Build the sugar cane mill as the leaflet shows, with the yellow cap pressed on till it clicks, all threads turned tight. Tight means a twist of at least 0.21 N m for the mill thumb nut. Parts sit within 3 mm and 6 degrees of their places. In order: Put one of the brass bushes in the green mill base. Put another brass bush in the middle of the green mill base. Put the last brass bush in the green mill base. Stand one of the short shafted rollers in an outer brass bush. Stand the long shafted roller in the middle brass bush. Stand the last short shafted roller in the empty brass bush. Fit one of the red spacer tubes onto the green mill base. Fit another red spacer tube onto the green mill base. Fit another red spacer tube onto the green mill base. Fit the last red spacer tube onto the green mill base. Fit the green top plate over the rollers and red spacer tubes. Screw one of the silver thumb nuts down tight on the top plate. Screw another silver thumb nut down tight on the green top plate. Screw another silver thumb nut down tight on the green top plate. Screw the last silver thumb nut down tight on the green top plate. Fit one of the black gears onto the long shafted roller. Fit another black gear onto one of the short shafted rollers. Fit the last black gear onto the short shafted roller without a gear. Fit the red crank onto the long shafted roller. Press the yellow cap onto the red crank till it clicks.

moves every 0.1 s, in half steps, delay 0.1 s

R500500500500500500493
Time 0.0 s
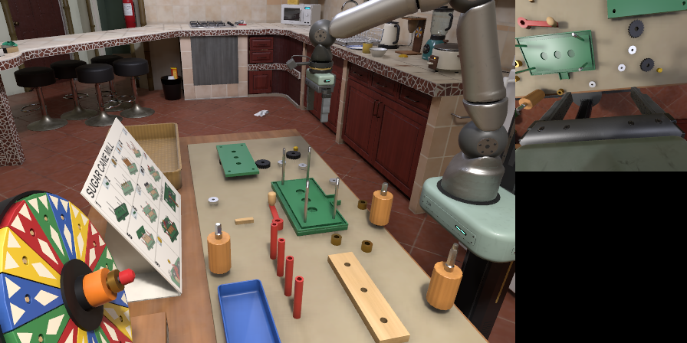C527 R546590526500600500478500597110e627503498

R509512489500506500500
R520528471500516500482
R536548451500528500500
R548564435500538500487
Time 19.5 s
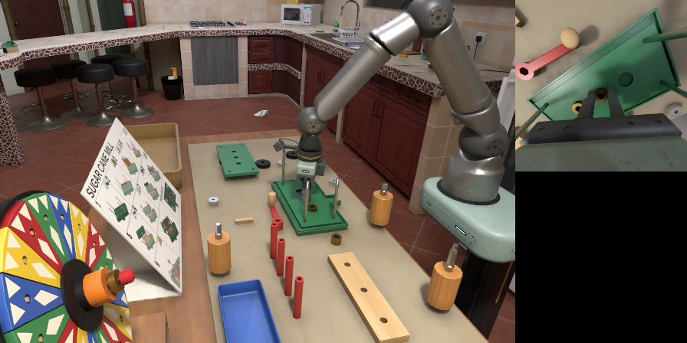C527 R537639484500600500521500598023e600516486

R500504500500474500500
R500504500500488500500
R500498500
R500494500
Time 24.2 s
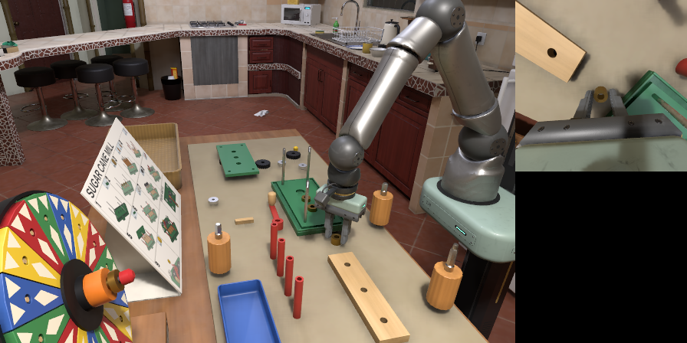C527 R551643441500600500419500559031e602517474

hold
hold
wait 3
R500474500500494500500
R500444500500490500500
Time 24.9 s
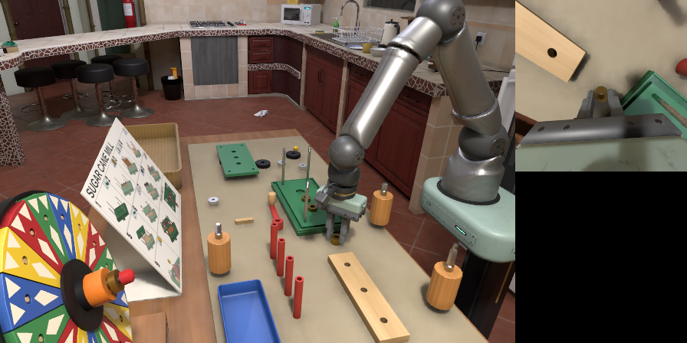C527 R551642441500600500419500559024e603516475

R502412500502486500500
R500392502502480498500
R499382504502476498500
R496386513504476498500
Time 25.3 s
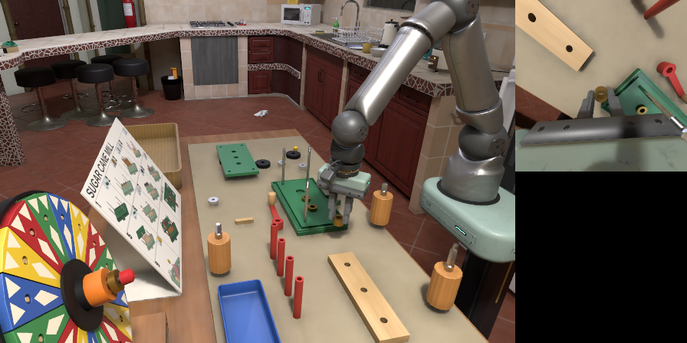C527 R551622442500600501412500548024e614509480

R492408531504470498500
R483434555504466498500
R474468582506460497500
R469496603506458499500
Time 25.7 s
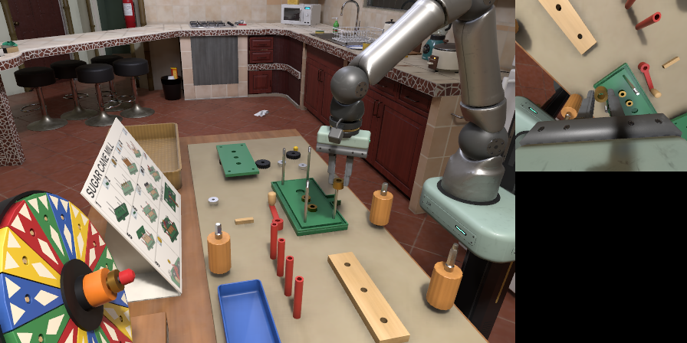C527 R548603450501600504403500525024e621505485

R464514613506458499500
R464522613506458501500
R464528612506456501500
R466532609506456501500
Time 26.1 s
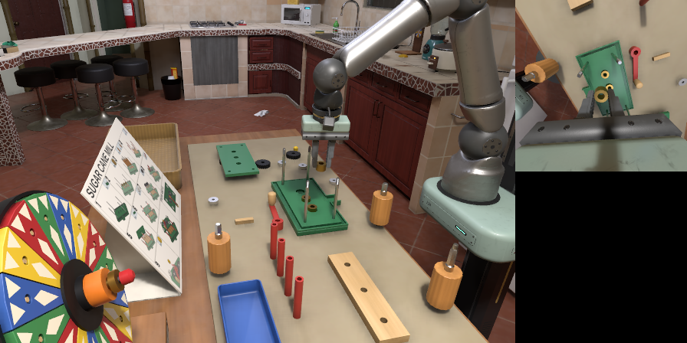C527 R541607475499600509400500493024e618506491

R468548599506458501500
R474564580504462501500
R484584548504468501500
R493594521504476501500
